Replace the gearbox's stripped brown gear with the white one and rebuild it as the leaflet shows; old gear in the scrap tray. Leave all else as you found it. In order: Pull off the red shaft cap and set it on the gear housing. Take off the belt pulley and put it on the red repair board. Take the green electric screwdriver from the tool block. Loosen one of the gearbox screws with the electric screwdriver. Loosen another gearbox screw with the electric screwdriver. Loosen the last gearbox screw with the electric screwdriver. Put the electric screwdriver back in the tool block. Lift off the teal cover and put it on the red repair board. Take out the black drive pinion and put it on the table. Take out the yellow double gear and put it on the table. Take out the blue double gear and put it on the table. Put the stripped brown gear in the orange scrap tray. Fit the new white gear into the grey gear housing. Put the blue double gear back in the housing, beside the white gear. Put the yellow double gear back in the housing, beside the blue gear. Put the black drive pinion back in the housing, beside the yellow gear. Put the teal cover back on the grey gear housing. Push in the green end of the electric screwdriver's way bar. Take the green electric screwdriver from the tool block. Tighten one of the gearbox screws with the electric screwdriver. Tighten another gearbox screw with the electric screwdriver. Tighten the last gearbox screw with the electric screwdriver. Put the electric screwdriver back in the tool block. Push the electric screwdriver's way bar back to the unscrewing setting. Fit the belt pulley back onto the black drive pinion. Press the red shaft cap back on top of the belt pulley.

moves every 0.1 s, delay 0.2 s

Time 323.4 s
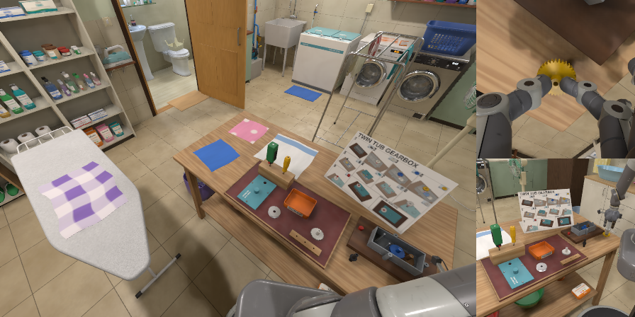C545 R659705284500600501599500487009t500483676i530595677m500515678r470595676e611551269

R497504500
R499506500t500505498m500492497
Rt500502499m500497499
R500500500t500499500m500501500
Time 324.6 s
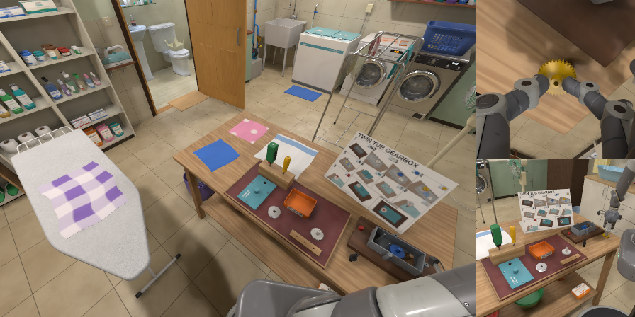C545 R658707284500600501599500487015t500480676i530600674m500518678r470600674e612552270

R501473509500498499500t500497500i500512491r500513490
R502472520499495499500i500510492
R503476534499491499500r500506495
R505481546500488499500i500503497r500503497
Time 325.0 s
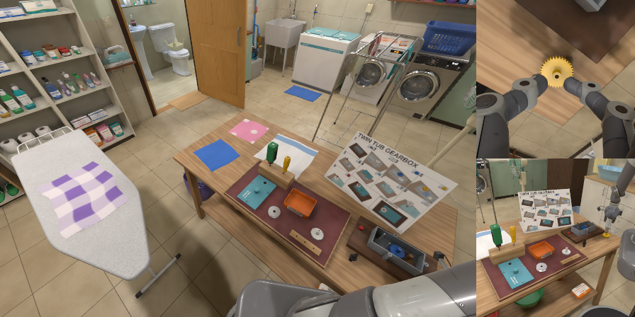C545 R659698287501600501599499489020t500477676i530620661m500521678r470620661e607547270

R505489551500486499500i500502498
R505497553500486498500
R505505550500487498500i500503497e507511521
R504509545500488498500e509514519
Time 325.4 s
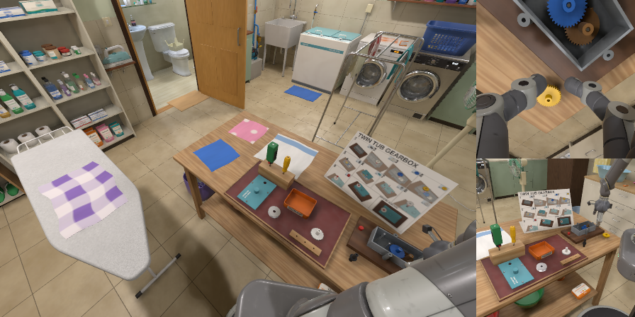C545 R660691304503600501600497505021t500477676i530622659m500521678r470624658e602545277

R503509534500491498500
R502507523501494498500i500504496
R501503512501497499500
hold
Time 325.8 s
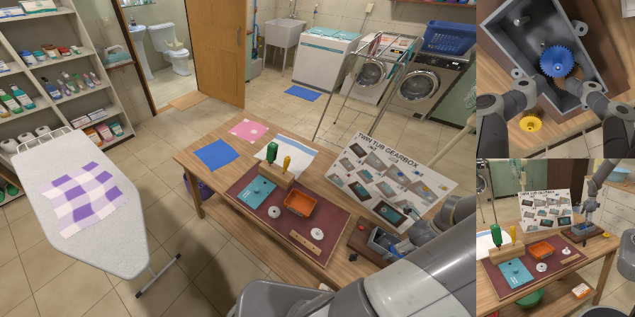C545 R662695324505600501597495523021t500477676i530622660m500521678r470625657e605551285

hold
R500500500
R500502500
R500508499
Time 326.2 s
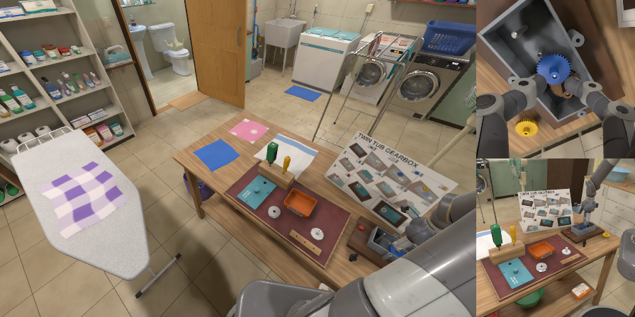C545 R662695326506600501597494525021t500477676i530622659m500521678r470625657e605552287

R500515499
R500515500
R500510500t500504500i500503497m500496500
R500505500t500505500
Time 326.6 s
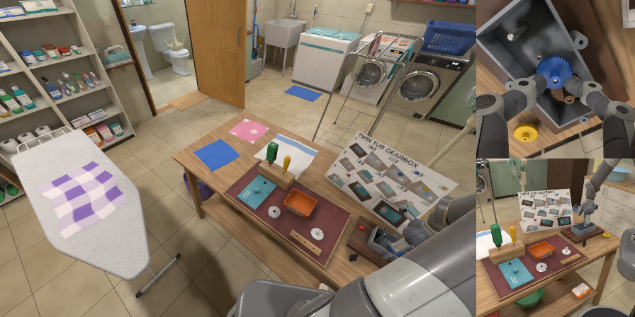C545 R662699326506600501597494525021t500477676i530622659m500521678r470625657e607554288

R500502500t500505500m500495500
Rt500505500i500503497m500495500
R500500500t500501500m500499500
Rt500503499i500502498m500495498r500497502
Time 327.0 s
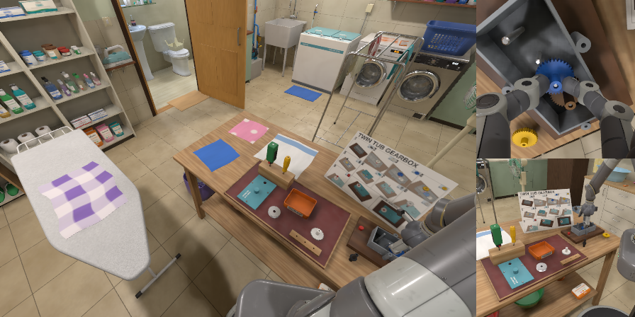C545 R662702326506600501597494525013t500481676i530621660m500517678r470625657e608555289

Rt500506497i500498501m500490496r500493506
R500498500t500507497i500494505m500489495r500493506
R500490500t500508497i500493505m500489496r500492506
R500481500i500494504r500492506
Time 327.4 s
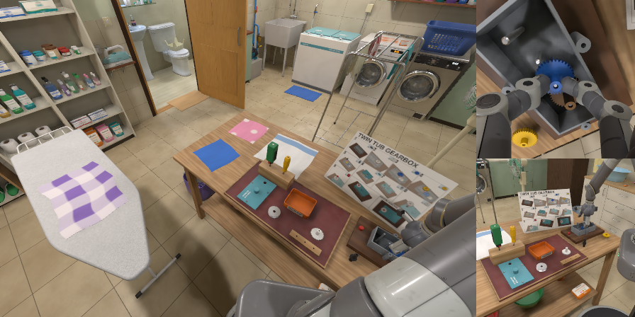C545 R662702326506600501597494525010t500482676i530617663m500516677r470621660e608555289

R500473500i500495503r500492506
R500468500i500493505r500492505
R503467501i500492505r500492505
R509471503i500494504r500492505
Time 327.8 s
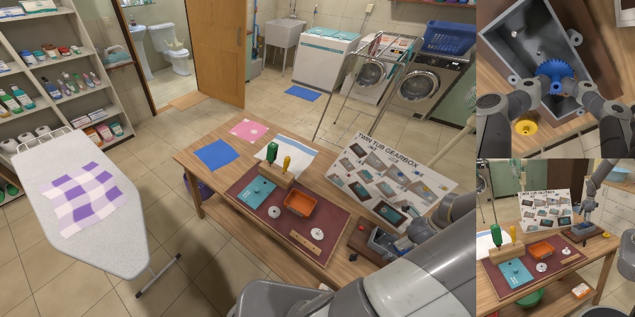C545 R662694326506600502597494525009t500483675i530610668m500515677r470613666e605551287

R523486508i500499500r500492505
R536503512500499500500i500499500r500492504
R542516514
R543521515i500496502r500495502e532536509
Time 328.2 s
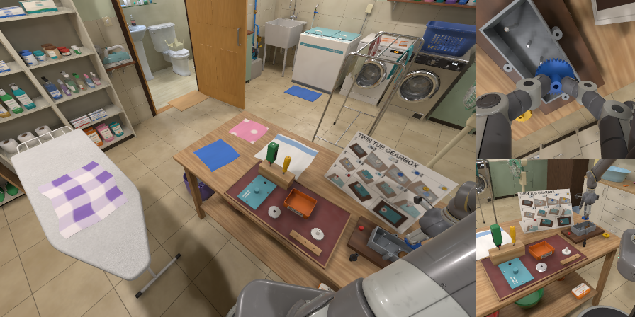C545 R670683329506600502597494525009t500483675i530604673m500515677r470602673e603548285

R543524515i500495502r500496502
R541527514
R535531512i500496502
R528532510i500496502
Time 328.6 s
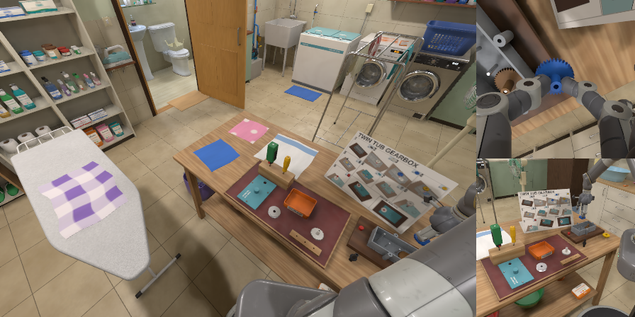C545 R688693335505600501596495526009t500483675i530599674m500515677r470596676e616564289

R520527507
R512520505
R505510503
hold
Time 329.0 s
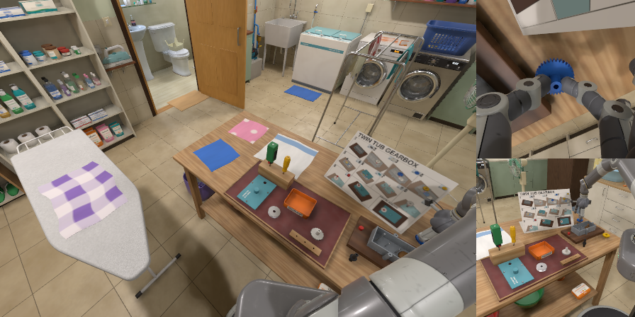C545 R699705339505600501597495526009t500483675i530595676m500515677r470594677e624581294

hold
R500500499
hold
hold
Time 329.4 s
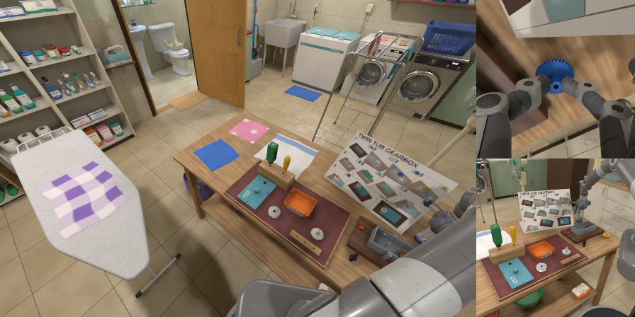C545 R700707340506600502596494526009t500483675i530595676m500515677r470594677e626583295

R500502500
R500504500500500499500
R499505500
R499504500t500505498m500492497
R500503499t500502499m500497499
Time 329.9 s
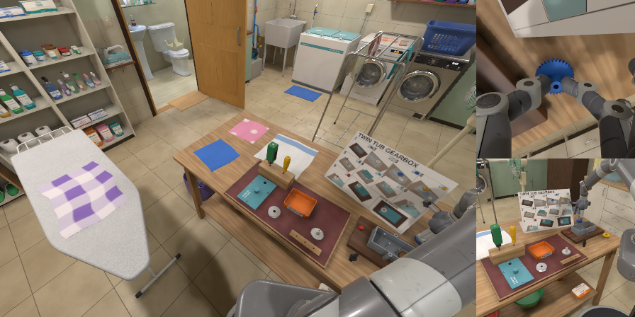C545 R700708340507600502596493526009t500483675i530595676m500515677r470594677e626584295

Rt500499500m500501500
R500501500t500498500m500502500
Rt500497500m500503500
Rt500496500m500503500
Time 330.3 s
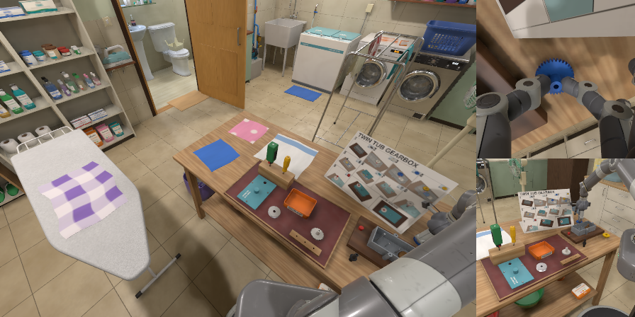C545 R700709340507600502596493526011t500482675i530595676m500516678r470594677e626584295

hold
R499498500t500497500i500512493m500502500r500513494
R499491500
R500483500i500516491r500516491
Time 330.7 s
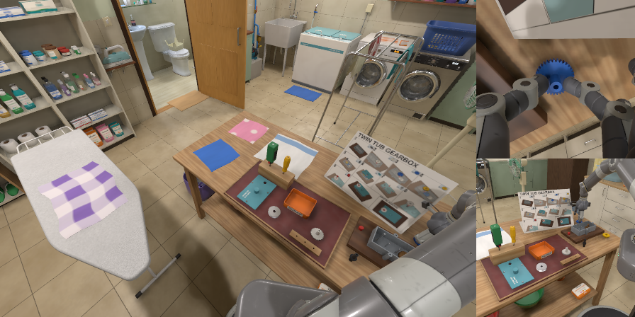C545 R700709340507600502596493526017t500479675i530595676m500520678r470594677e626584295

R500474499i500514492m500501500r500515490
R499469499i500513491r500514489
R494467496t500499500i500511491r500510492
R488470492i500506495r500507493
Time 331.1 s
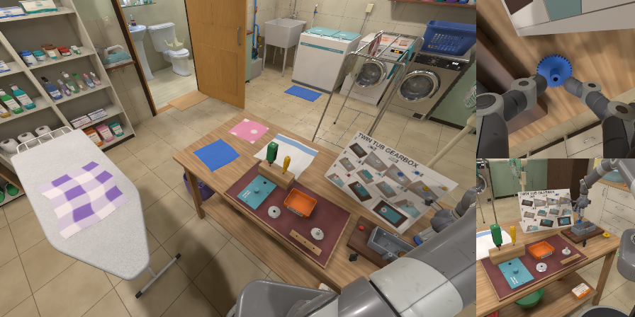C545 R700702340507600502596492526020t500477675i530612667m500521678r470611668e624580294

R477479485500500501500i500504497r500505495
R466491479r500504497
R460502476i500505496
R460509476
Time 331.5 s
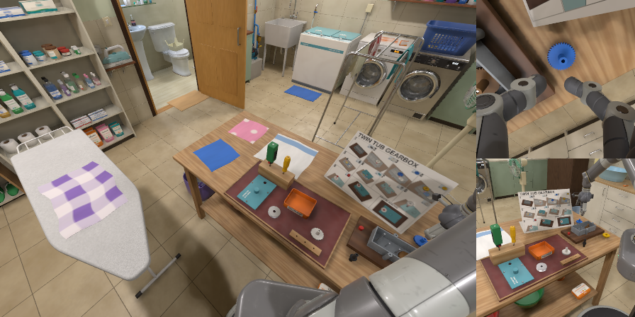C545 R694690336507600502596492526021t500476676i530620662m500521678r470622659e618568290

R463511477i500504496e490482487
R468509479499500502500e492486488
R476506485i500504497
R483505490i500505496
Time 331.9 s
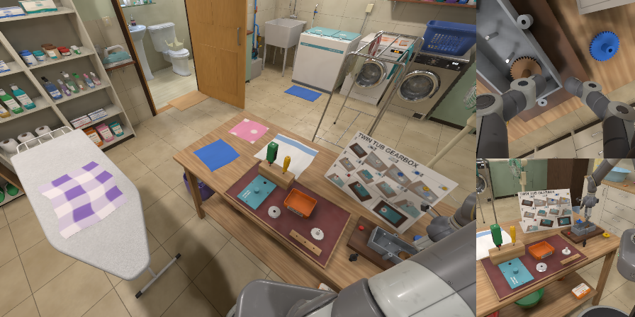C545 R677693325507600502596492526022t500476676i530622659m500521678r470625657e611556285

R492503495i500504497
R498501498i500501499
hold
hold
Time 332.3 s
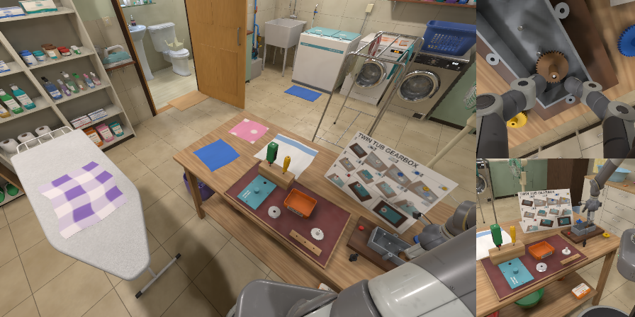C545 R670695320506600502596494526022t500476676i530625656m500521678r470625657e609553283

R499508500
R499515500
R500515501
R500510501t500503500m500496500
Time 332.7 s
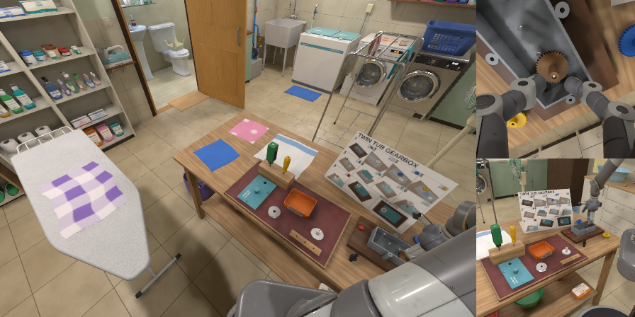C545 R670696320506600501596494526022t500476676i530625657m500521678r470625657e610554283

R499506500t500504500
Rm500496500
Rt500504500m500496500
R500500500t500504500m500496500
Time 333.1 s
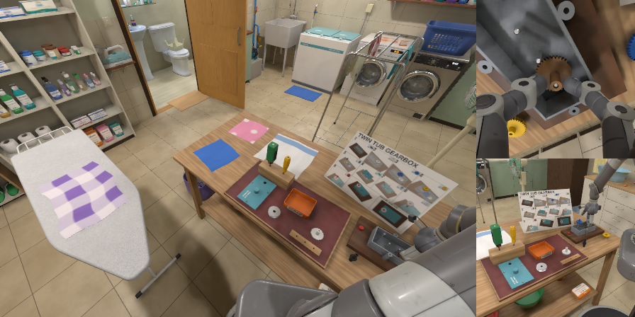C545 R669701320505600501596494526018t500478676i530625657m500519678r470625657e612557285

Rt500504500
Rt500501500i500499501m500497499
R500498500t500503498i500496504m500493497r500497502
R500490500t500506497i500493506m500488495r500493506
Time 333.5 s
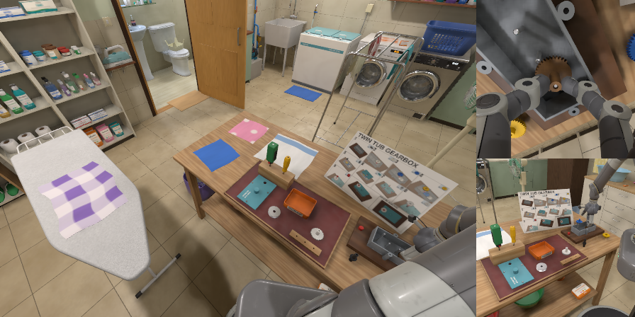C545 R669702320506600501596494526011t500481676i530625657m500516678r470625657e612557285

R500480500i500492507m500489495r500492507
R499471499t500507498i500490508m500489496r500492506
R499465500i500492506r500492506
R494465504500501500500i500493505r500492506
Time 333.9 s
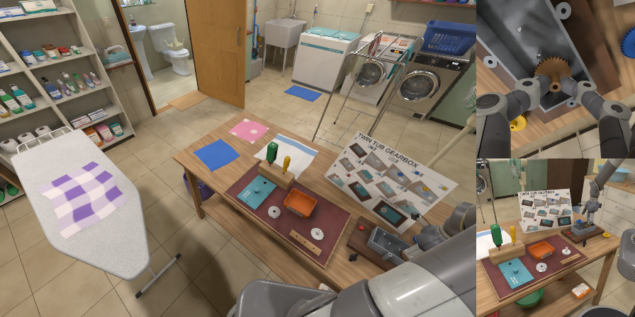C545 R669696320506600501596494526009t500482675i530617664m500514677r470618663e610554283

R487469510r500492505
R474476519500501501500i500497502r500492505
R463483527500501501500i500497502r500496503
R457493531r500495503
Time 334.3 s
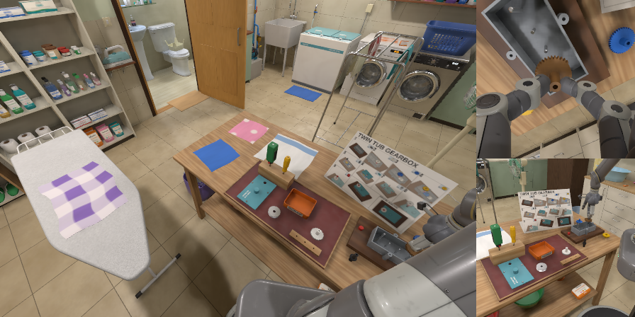C545 R665681323506600502597493525009t500482675i530609669m500515677r470608670e601546281

R456501532500501500500
R456507531500502500500r500501499e485497514
R456509531500502501500e488499515
R456510531e488500518
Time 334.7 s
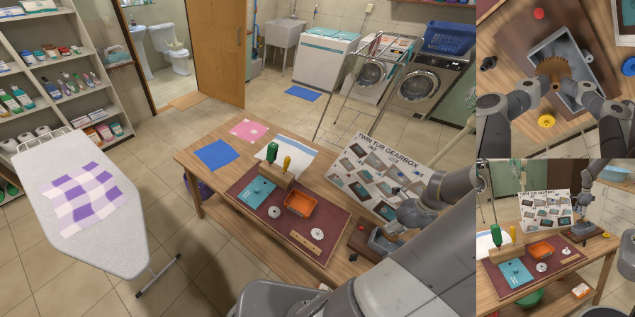C545 R646679336506600502597493523009t500482675i530607671m500515677r470599676e591541286

R456511532500501500500e487501520
R456511531500501500500
R457510531500501501500
R457511531500501501500
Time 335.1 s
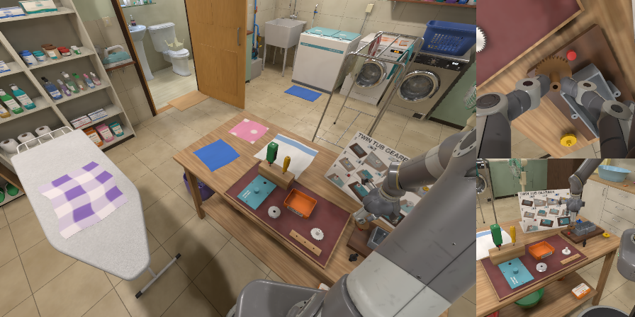C545 R627684350506600501598494521009t500482675i530607671m500515677r470603674e585541294

R456511531500501500500
R456510531501502500500
R456510532
R456511531500501500500
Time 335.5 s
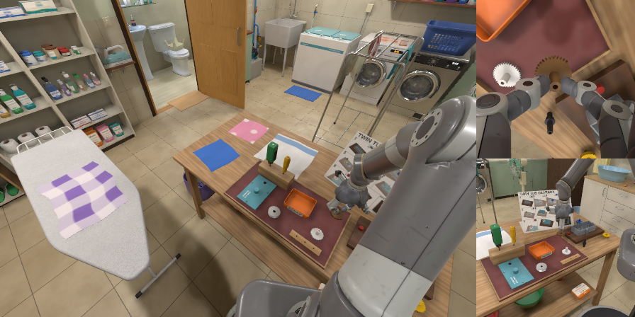C545 R607689363506600501598494519009t500482675i530607671m500515677r470603674e578543304

R457511531500501500500
R459510529
R463508526501501500500e486510518
R471506520
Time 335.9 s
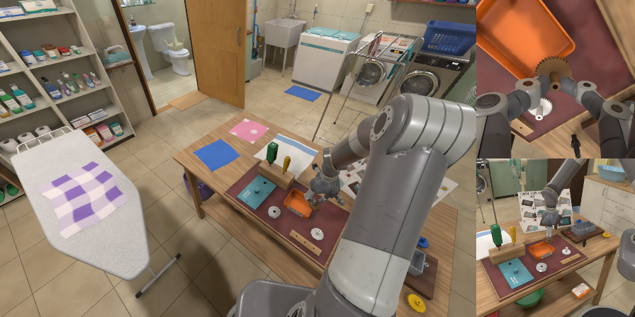C545 R588693377506600501598494517009t500482675i530607671m500515677r470603674e570547314

R481505514
R491502507
R498500502500501501500
hold
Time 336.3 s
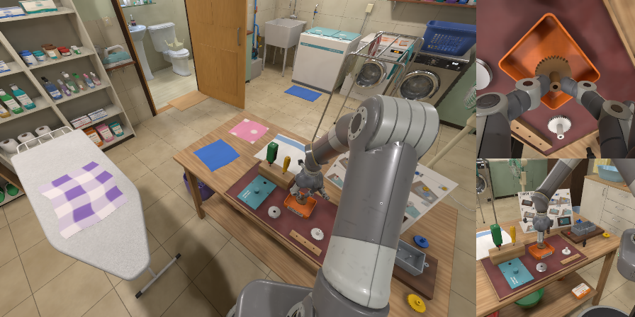C545 R577696385506600501599494516009t500482675i530607671m500515677r470603674e564551321

hold
R500502498
R500504497499500500500
R501510497
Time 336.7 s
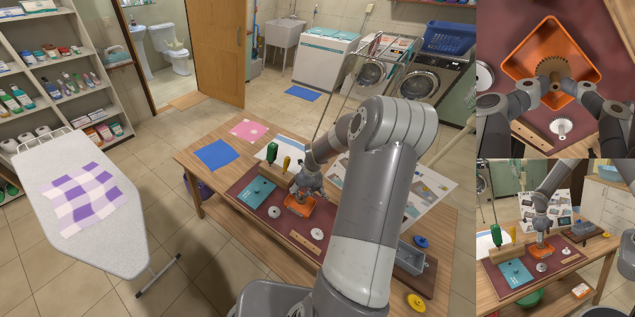C545 R576696385505600501599495515009t500482675i530607671m500515677r470603674e564551321

R501516499
R500518500
R500516500
R500511500
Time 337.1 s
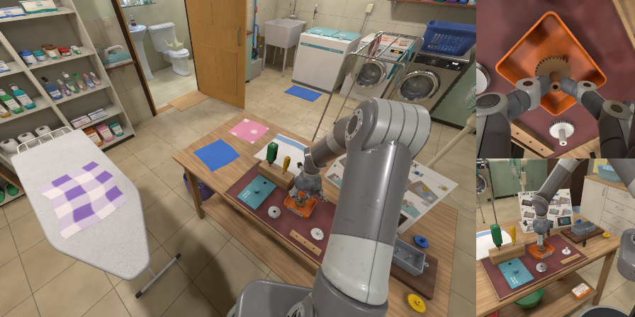C545 R577702384505600500599495515009t500482675i530607671m500515677r470603673e565554324

R500507500t500505498m500493497r500504498
R500504500t500502499m500497499r500502499
Rt500499500m500501500r500499500
R500500500t500498500m500502500r500498501
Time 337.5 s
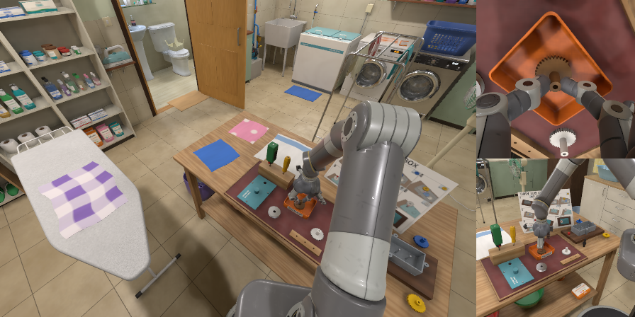C545 R577706384505600500599495515009t500482675i530607671m500515677r470604673e565557327

Rt500496500m500503500
Rt500496500m500503500
Ri500502499m500503500r500503498
R500499500i500509493m500503500r500511493
R500492500i500513490r500514491
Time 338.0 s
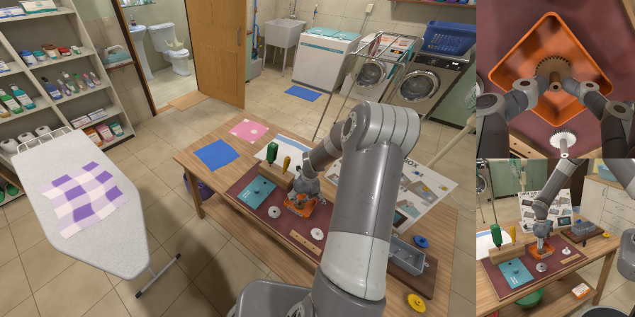C545 R577706384505600500599495515017t500478676i530607671m500518678r470603673e565557327

R500483500t500499500m500502500r500512491
R500475498i500509493r500507494
R501471495i500506495r500505496
R504471485499499500500i500505496r500507495
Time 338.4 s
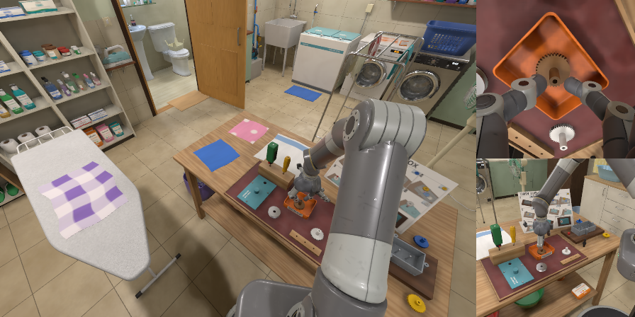C545 R577701384505600500599495515021t500477676i530615665m500521678r470614666e565555325

R508476474499497500500i500505496
R511491465500497500500i500505496r500505496
R513508459500497500500i500505496r500506495
R514516457500497500500i500504496e511494487
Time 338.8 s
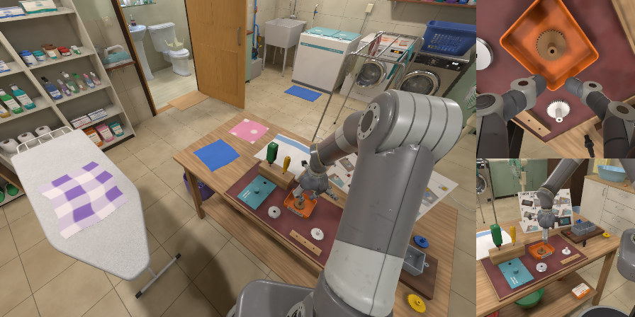C545 R579690376506600501598494518022t500476676i530620662m500521678r470619662e564546315

R513517457500497500500r500503497e512496488
R512515460500497500500i500504497e509497491
R510513465500497499500i500503497e508498494
R508510474500498499500i500504496r500503497e506499496
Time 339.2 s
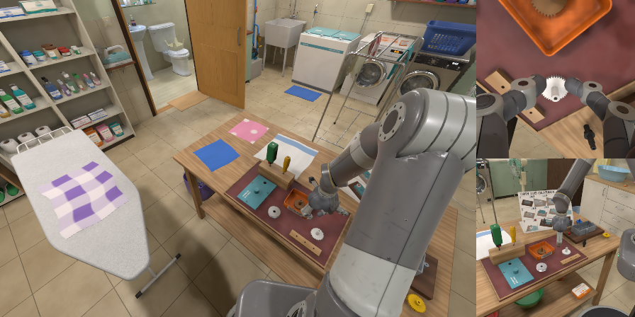C545 R585697357506600501597494523022t500476676i530621660m500521678r470623658e568542309

R505507482500499500500i500502498r500504496
R502504491i500501499
hold
Rr500503497
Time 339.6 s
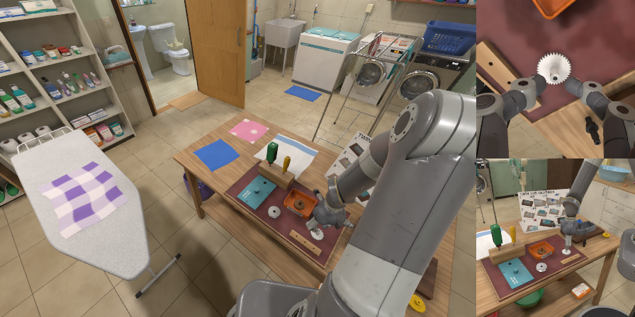C545 R588701347506600502597494525022t500476676i530625657m500521678r470622660e571542306

hold
R501501499
R501508499
R501514499499499500500r500503497
R501514500
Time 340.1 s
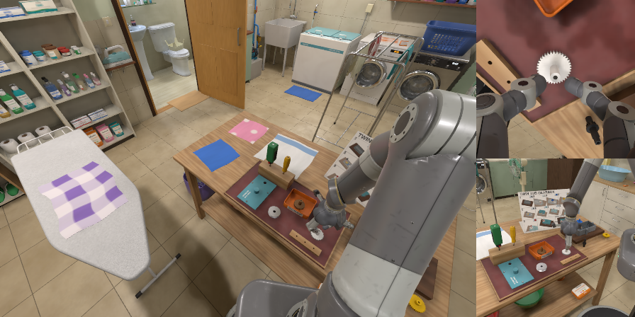C545 R589701347506600502597494525022t500476676i530625657m500521678r470621660e571542307

R501510501500500500500t500504500m500497500r500504496
R500505500m500496500
Rt500504500m500496500
R500501500t500504500m500496500
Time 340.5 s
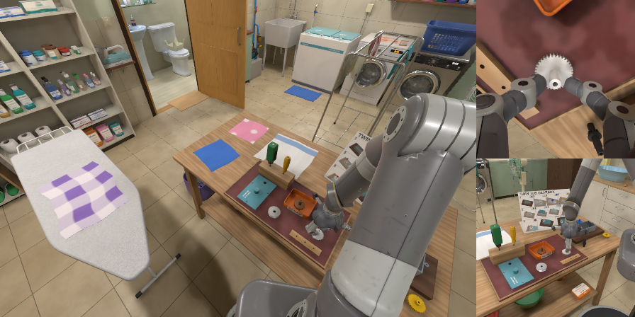C545 R589706346506600501596494526022t500476676i530625657m500521678r470620661e573546311

Rt500504500m500496500
Rt500501500m500499500
Rt500503499i500497502m500495498r500503497
R500498500t500505498i500493506m500491496r500499501
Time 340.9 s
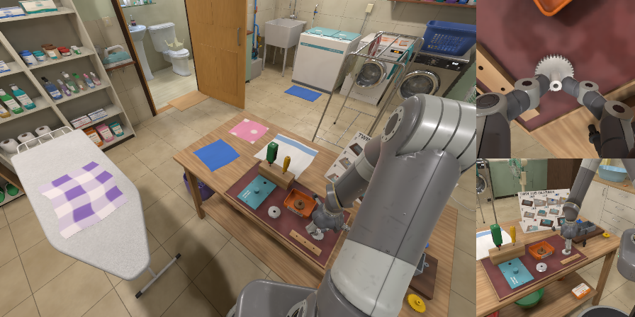C545 R589707347506600501596494526012t500481676i530625657m500517678r470620661e573546312

R501490500t500506497i500493506m500489495r500495504
R503481499t500507497i500492506m500489496r500493505
R512476495i500492506m500490497r500493505
R523475492i500492506r500493505
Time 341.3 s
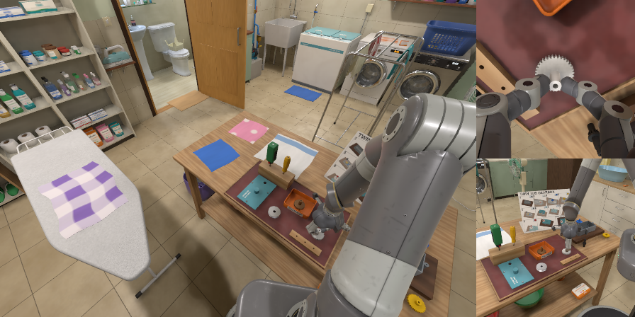C545 R589705346506600501596494526010t500482675i530619661m500515677r470618663e572545310

R535476488i500492505r500492505
R542478486i500492505
R544479486i500492505r500495503
R544479485i500492505r500495503
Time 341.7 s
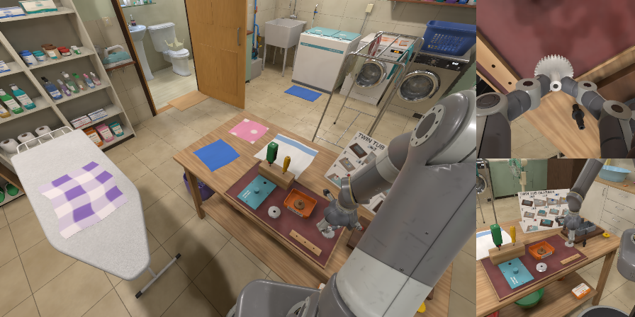C545 R599695343506600501596494526009t500482675i530610668m500515677r470609669e575539299

R545480485i500492504r500495502
R546483484
R547489484i500495502r500497501
R548495484i500496502r500495502
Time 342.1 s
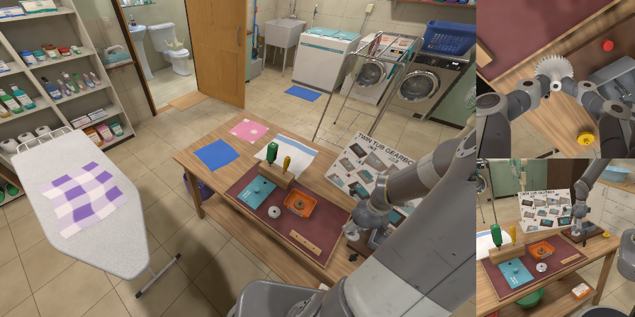C545 R618685337506600501596494526009t500482675i530601674m500515677r470602673e580537289

R548502484e525511492
R548507484e528514493
R548510483e528515495
R547511484e527516496
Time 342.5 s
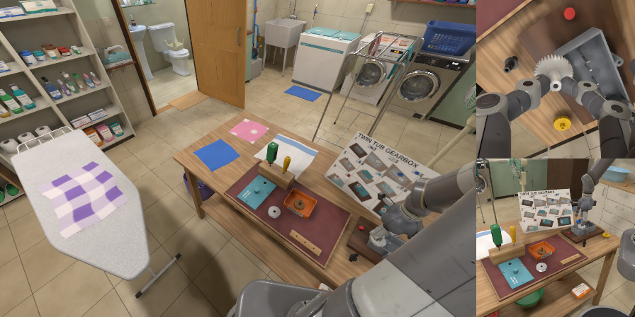C545 R639683330505600501596494526009t500482675i530595676m500515677r470596675e589539284

R543511485e526517496
R539510486e522516496
R530507489e517513497
R520504493e511509498
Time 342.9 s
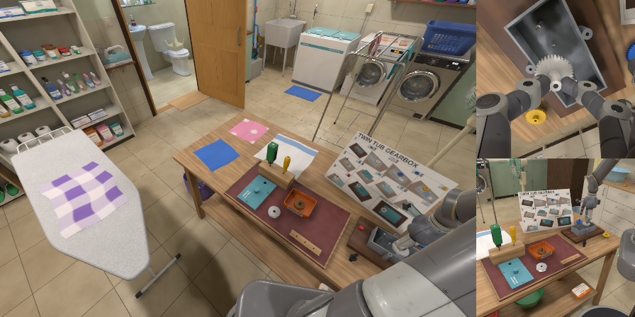C545 R660688324505600501596495526009t500482675i530594677m500515677r470595676e602547282

R510502497e505504499
Re501501500
hold
hold
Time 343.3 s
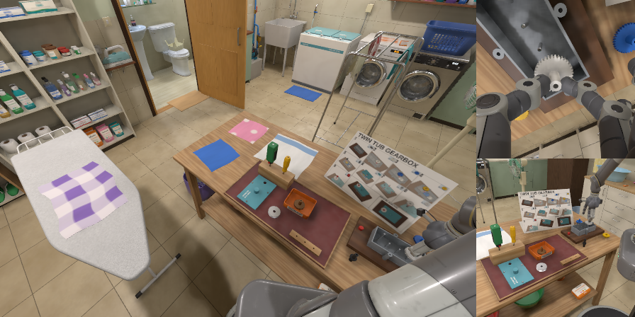C545 R670690320505600501596495526009t500482675i530594677m500515677r470595676e607551281

R499502500
R499505500
R500506500
R500506500
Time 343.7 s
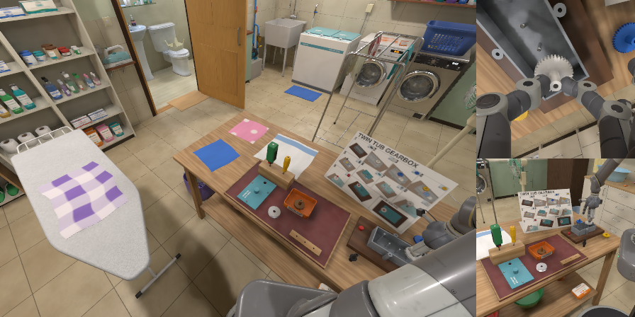C545 R670690320506600501596494526009t500482675i530594677m500515677r470595676e607551281

R500505500
R500505500
hold
hold
